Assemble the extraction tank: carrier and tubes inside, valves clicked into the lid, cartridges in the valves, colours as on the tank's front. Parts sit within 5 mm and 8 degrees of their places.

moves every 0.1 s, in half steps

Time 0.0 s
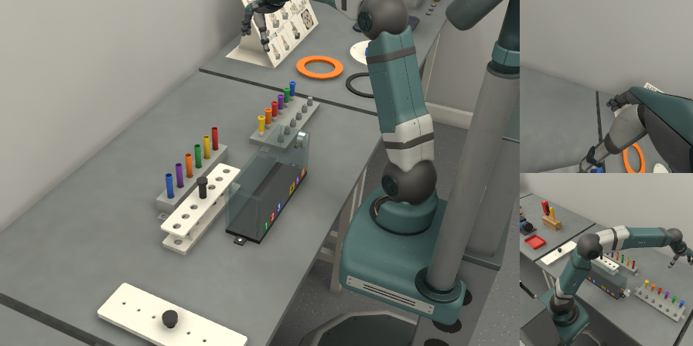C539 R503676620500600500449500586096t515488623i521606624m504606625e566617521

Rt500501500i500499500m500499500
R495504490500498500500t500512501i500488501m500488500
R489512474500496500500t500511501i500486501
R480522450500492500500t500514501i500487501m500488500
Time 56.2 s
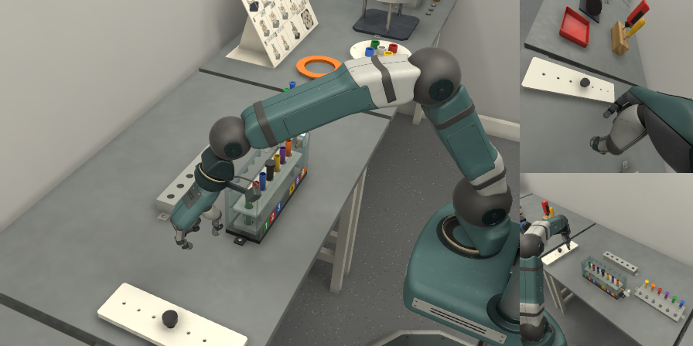C539 R477702446517596524413526457026t515518624i516576625m506543574e576620464

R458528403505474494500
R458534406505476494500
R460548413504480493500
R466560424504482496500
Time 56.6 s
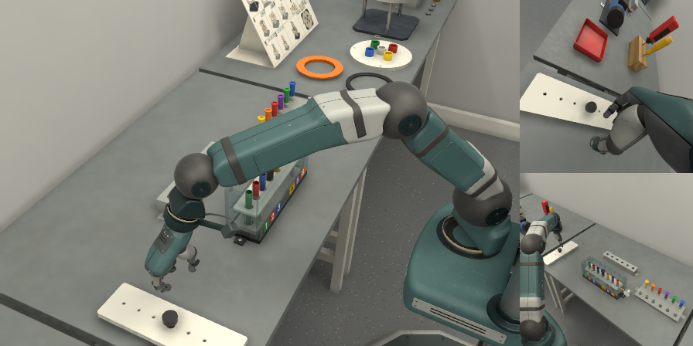C539 R469708429517594530422531445026t515518624i516576625m506543574e562633454

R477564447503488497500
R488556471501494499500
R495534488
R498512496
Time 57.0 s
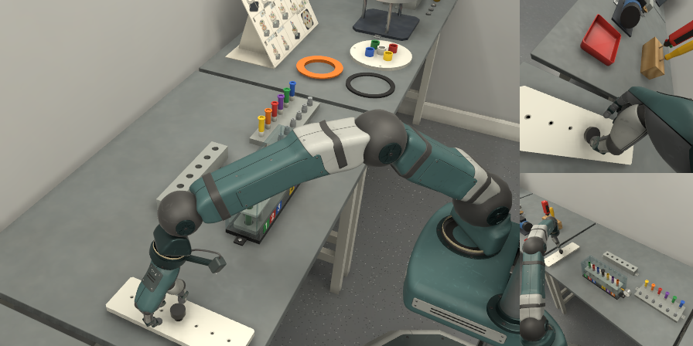C539 R464721419517593533428535440026t515518624i516576625m506543574e556642450

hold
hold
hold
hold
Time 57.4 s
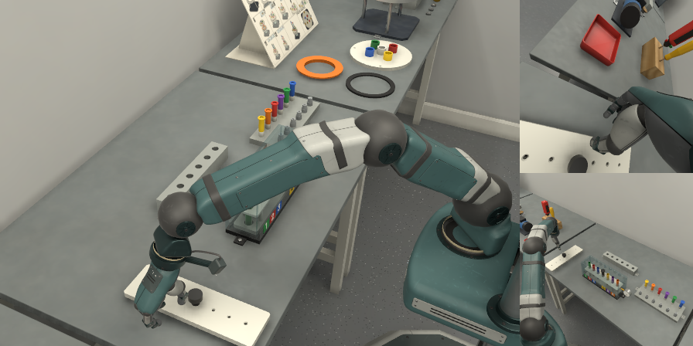C539 R464720419517593533428534440026t515518624i516576625m506543574e556641450

R511500512
R520500526
R531498541501500501500
R535498550501502501500
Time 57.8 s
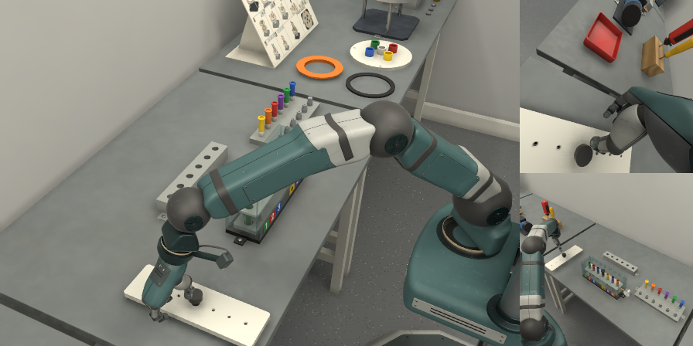C539 R468721424517593533427534440026t515518624i516576625m506543574e559637452

R535500550
R531500541501502501500
R517500523
R506498508
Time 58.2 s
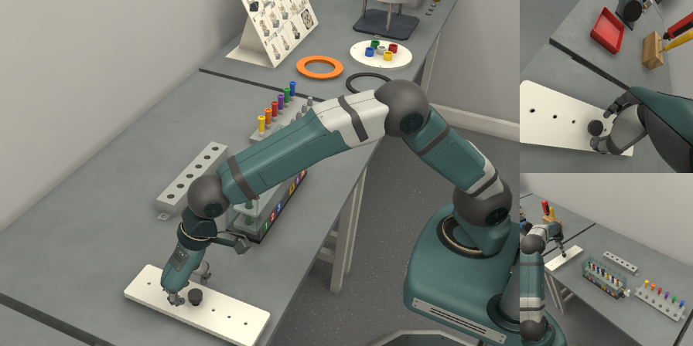C539 R474720432516593533426534441026t515518624i516576625m506543574e564630456

hold
R499500501
hold
hold
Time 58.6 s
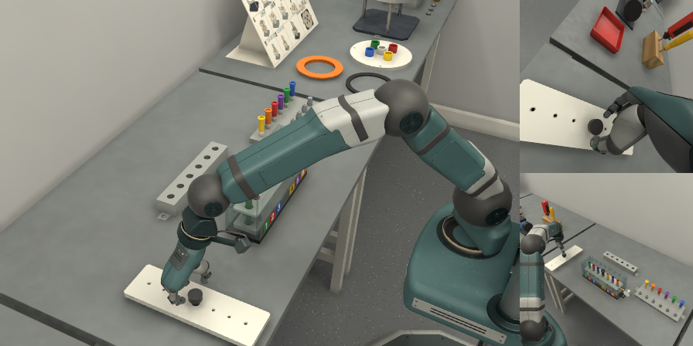C539 R474720432516593534426534441026t515518624i516576625m506543574e564630456

hold
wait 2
R502512504
R506526508
R505528507
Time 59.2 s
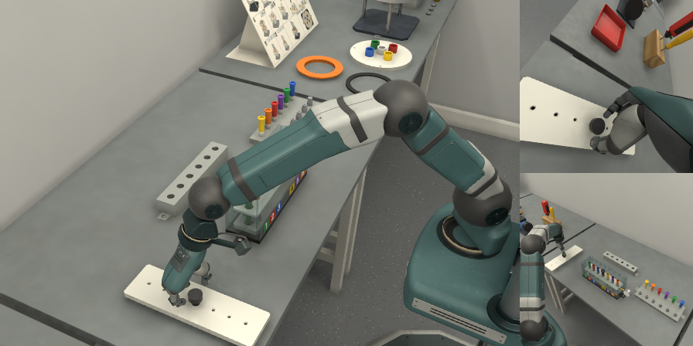C539 R474723433516593534426534442026t515518624i516576625m506543574e564630456

R503522503
hold
R500504500
hold
hold
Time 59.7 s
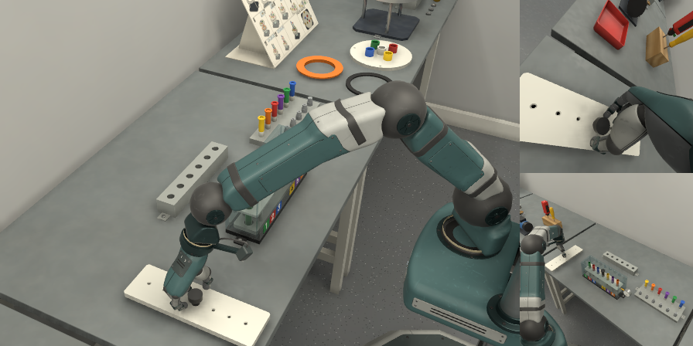C539 R475726433516593534426534442026t515518624i515575625m506543574e563631456

Rt500504500i500496500
hold
Ri500496500
Rt500503500i500496500
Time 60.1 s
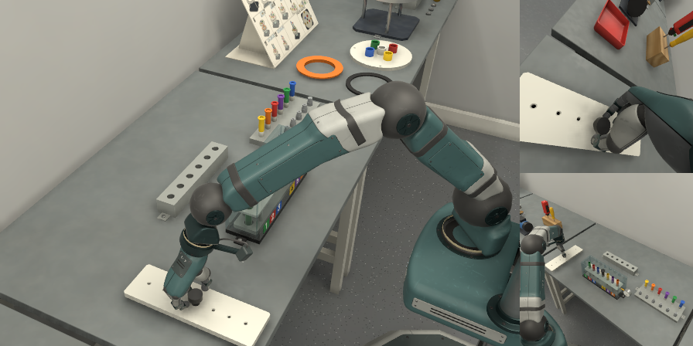C539 R475726433516593534426534442020t515522624i515571625m506543574e563631456

Rt500503500i500496500
Rt500503500i500502500
Rt500503500
Rt500503500
Rt500504500
Rt500501500i500498500
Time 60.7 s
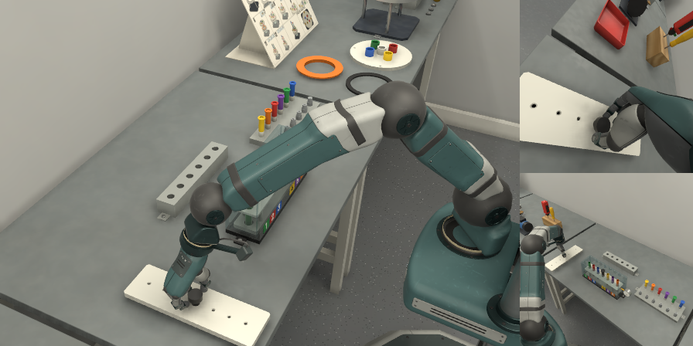C539 R475726433516593534426534442017t515526624i516572625m506543574e563631456

Rt500505499i500494499m500500498
Rt501508498i501490498m500500497
R500494500m500500497
R500482500t501509498i501491499m500500497
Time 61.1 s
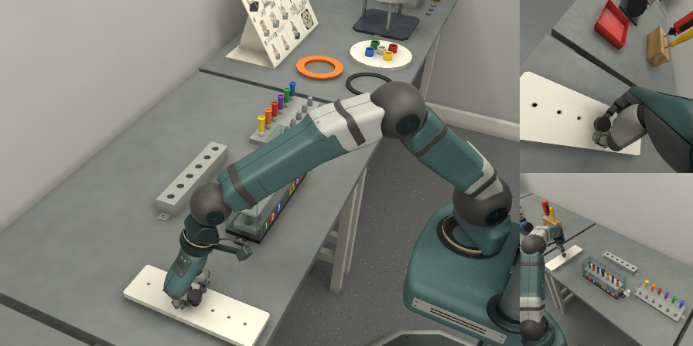C539 R475726433516593534426534442013t516528624i516569625m507543572e563631456

R501460501t500508498m500500497
R500434503i501491498m500500497
R502410507500504500500t500508498m500500497
R507394517499508499500m500500497
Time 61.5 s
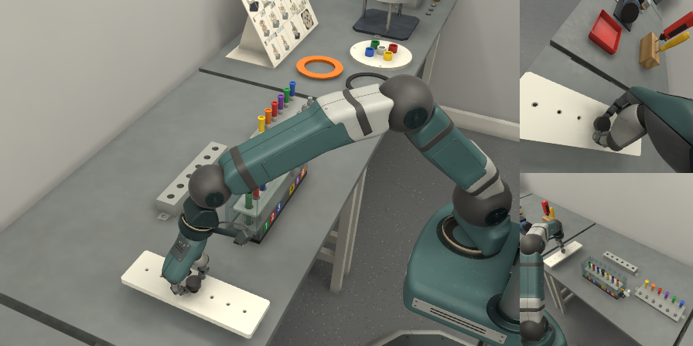C539 R475714434516593533426534442013t516528624i516569625m507543568e567628457

R512388529497514497500
R515392540497518497500m500500497
R521404551497524497500
R526422564494530497500
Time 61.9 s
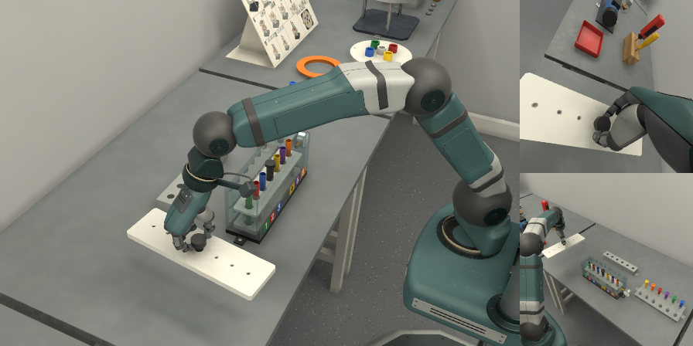C539 R478692442522593529419534451013t516528624i516568625m507543565e574621462

R528448571494534497500m500501498
R528474574496534496500
R530490575494534495500
R530496578494536497500
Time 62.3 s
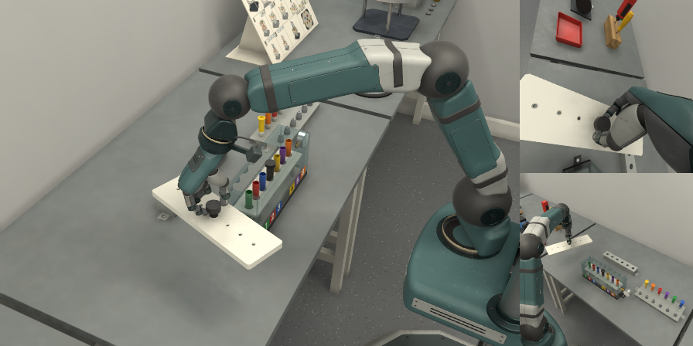C539 R485685456530594518410534471013t516528624i516568625m507544563e582617467

R530496578494538497500
R531498576494538497500
R531498576494536497500
R530498578494538497500
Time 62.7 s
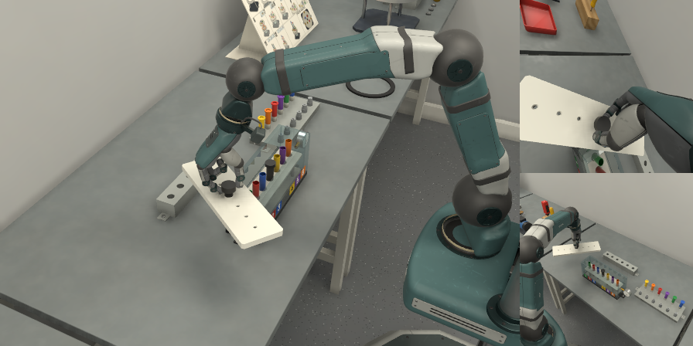C539 R492685471534594504406534495013t516528624i516568625m507544563e589614472

R526498569494534497500
R521498554496526499500
R518498543497520500500
R516498542497520500500
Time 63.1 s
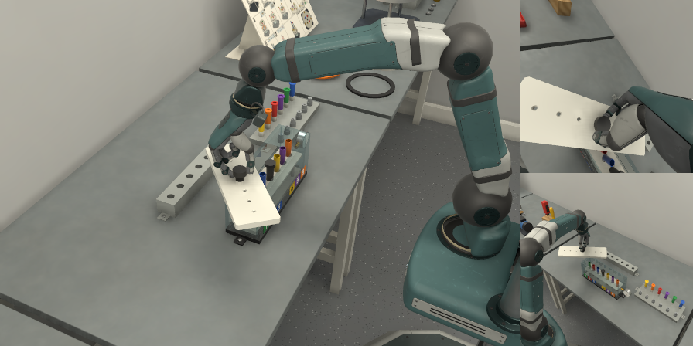C539 R496685483535594494408535514013t516528624i516568625m507544563e593612475

R515498540497520500500
R516496539497520500500
R516498539497518500500
R516498539497518497500
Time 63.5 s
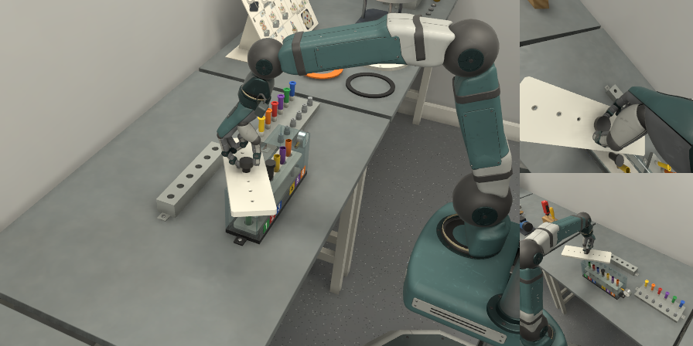C539 R500685490533593487411536527013t516528624i516568625m507544563e595611476

R516498539496520499500
R516498539497520500500
R518498540497520500500
R518498540497520500500
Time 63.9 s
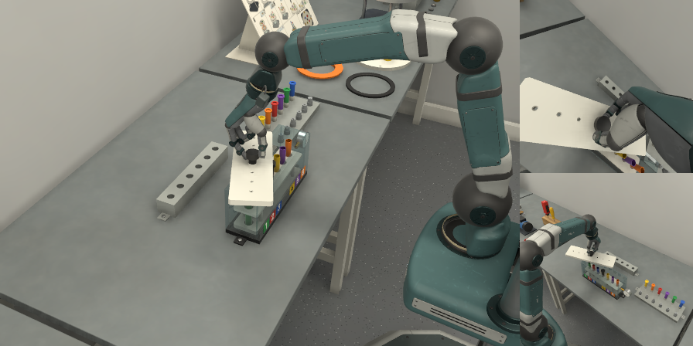C539 R503685498531593480416537539013t516528624i516568625m507544563e597611478

R516498539497520500500
R516498539497520500500
R516498539497520500500
R518498537497520500500
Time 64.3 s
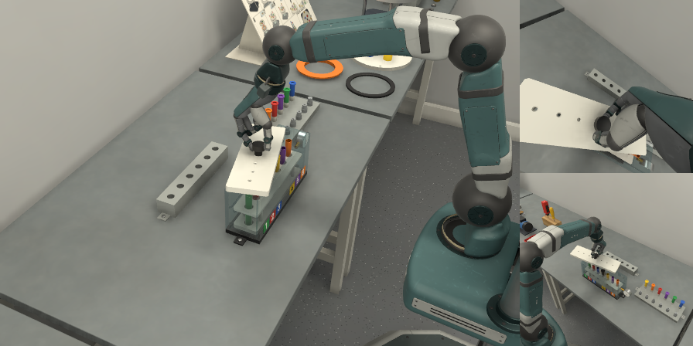C539 R506685506528592473422538550013t515528624i516568625m507544563e599611479

R521498543497522500500
R524498551497526500500
R524500551497528500500
R519500541497524500500
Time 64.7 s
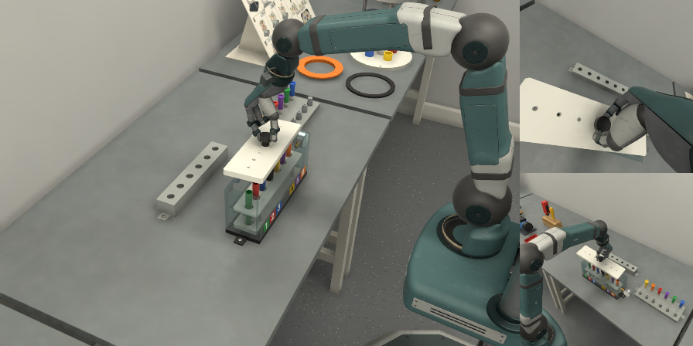C539 R511685515522591466433539563013t515528624i516568625m507544563e601610480

R513500530497516500500
R508500521500508500500
R505500510500504500500
hold
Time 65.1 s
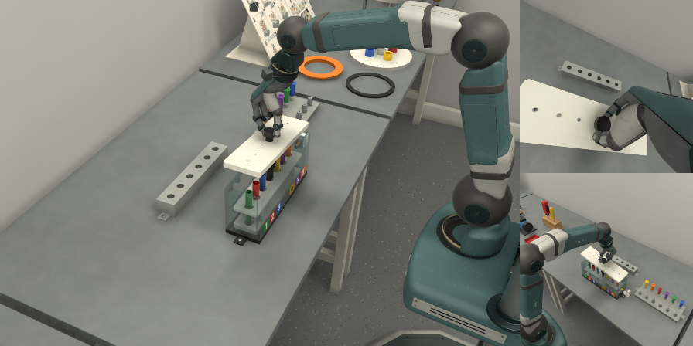C539 R512685519519591463438540568013t515528624i516568625m507544563e601610481

hold
hold
hold
hold
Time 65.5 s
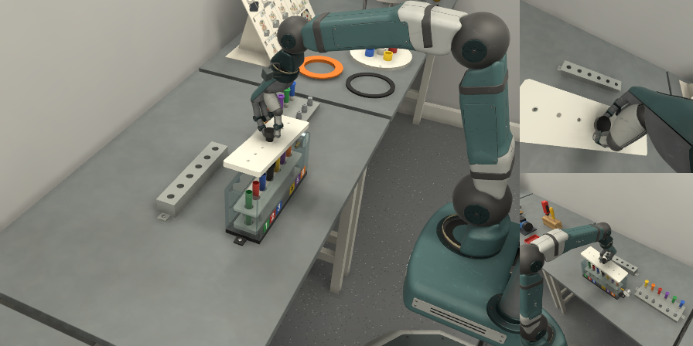C539 R513685519519591463438540568013t515528624i516568625m507544563e601610481

R501496501
hold
hold
hold
R504506496
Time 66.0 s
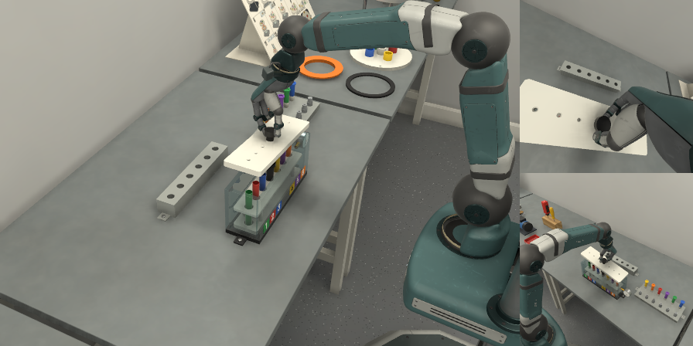C539 R513685519519591463438540568013t515528624i516568625m507544563e601610481

R507514493
R505514494
R501512499
R500510500
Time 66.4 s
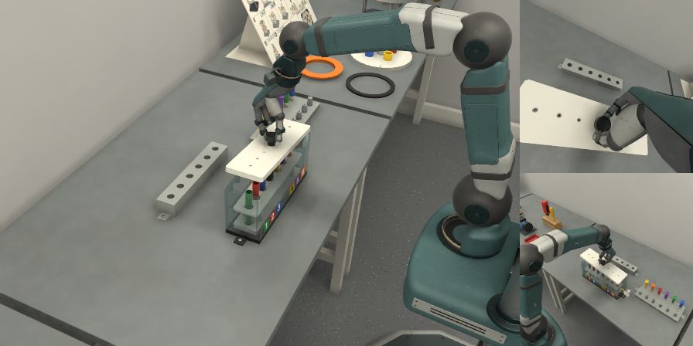C539 R514688518519591463438540568013t515528624i516568625m507544563e602610481

R500510500
R500512500500504503500
R501512499500506506500
R501512499502506507500
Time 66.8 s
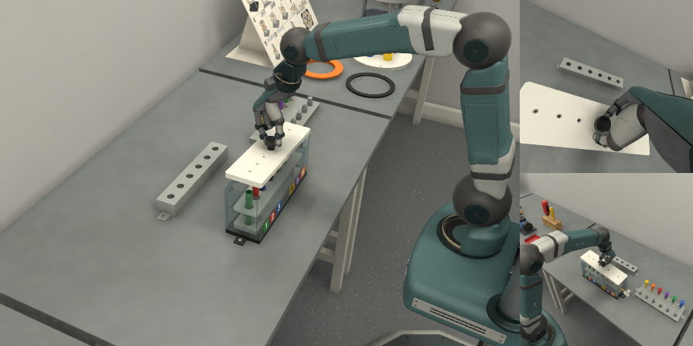C539 R513691518516591463439539569013t515528624i516568625m507544563e602610481

R501514496502506507500
R500514497502506507500
R501514499502506507500
R501508499
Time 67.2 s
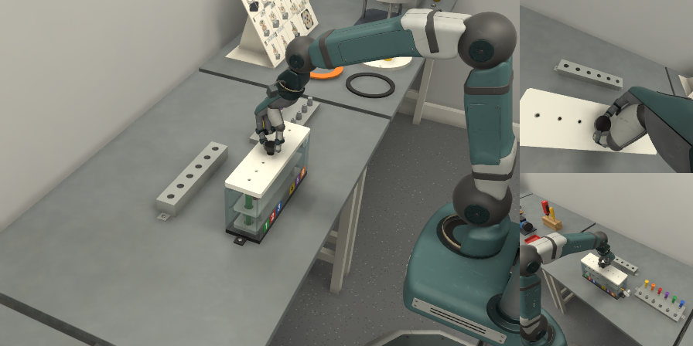C539 R513695518510593464440535572013t515528624i516568625m507544563e604610480

R500502500500502503500
hold
hold
Rt501505499i500493499m500501500
R500496500t500502500i500498500m500501500
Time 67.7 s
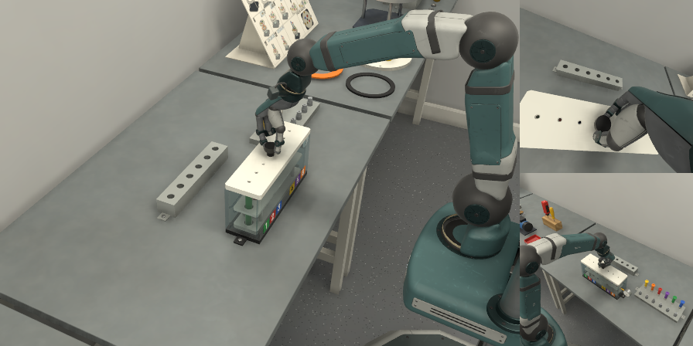C539 R513695518509593464440534573013t515528624i515568625m507545563e604609480

R500494500t500499500i500501500m500499500
R500492500t500497500i501503500m500499500
R500480500t500496500i500504500
R501468501t500496500
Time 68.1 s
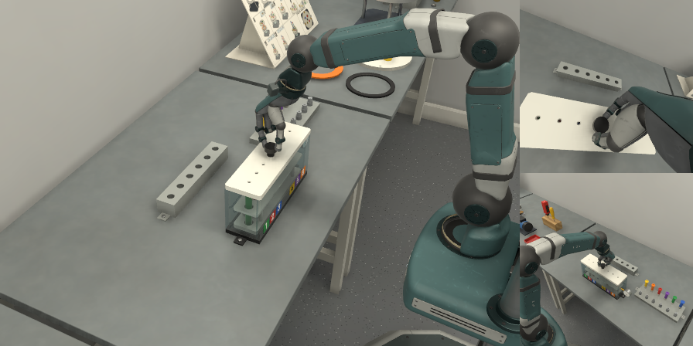C539 R513692517509593464440534573018t515525624i516573625m507544563e604609479

R501456501
R500450500t500496500i500499500m500500504
R501466499i500500499m500499506
R501488499499500499500t500497500i500501500m500500506
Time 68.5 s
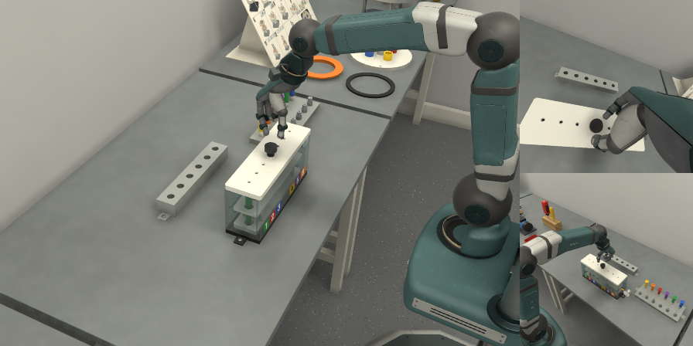C539 R514684517509593464440534573022t515521624i516573625m507543567e607609478

Rm500500506
Rm500500506
hold
Rt500496501i500505501m499500506
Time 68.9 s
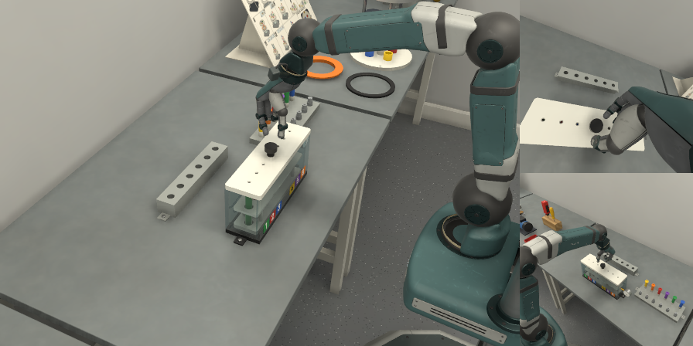C539 R513684517509593463441535573024t515520624i515575625m507543574e606609478

Rt500486502i502515502m499504523
Rt500476501i505525500m498527543
Rt500473498i506524498m500552545
Rt501481497i507516497m499556527
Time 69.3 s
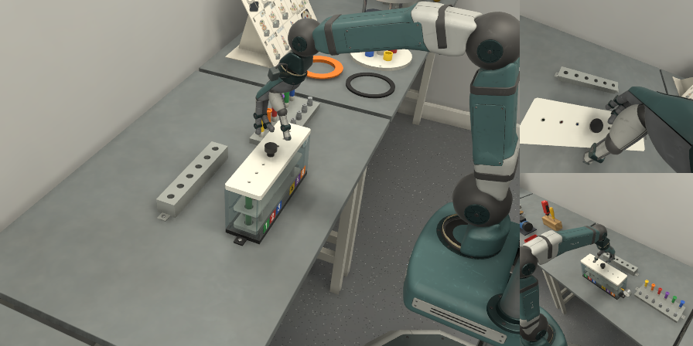C539 R513684517509593463441535573081t515494625i521602626m504578623e606609478

Rm502536507
Rm502518500
Rt500498500
Ri500503499
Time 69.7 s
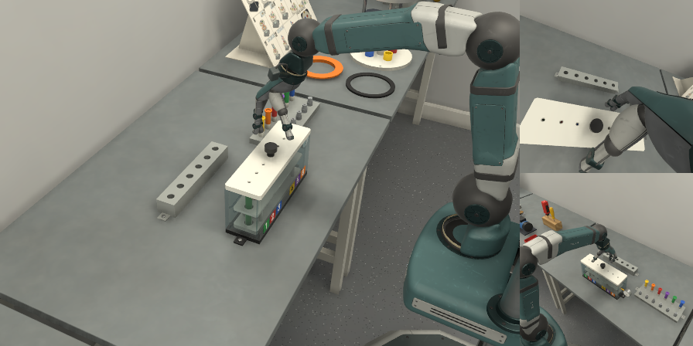C539 R513684517509593463441535573096t515487623i524603625m507606625e606609478

R500500506t500512501i500494500m500491500
R507506525501502501500i500489500m500488500
R514512550504506504500t500514501i500488500m500488500
R523516577507510507500i500490500m500488500
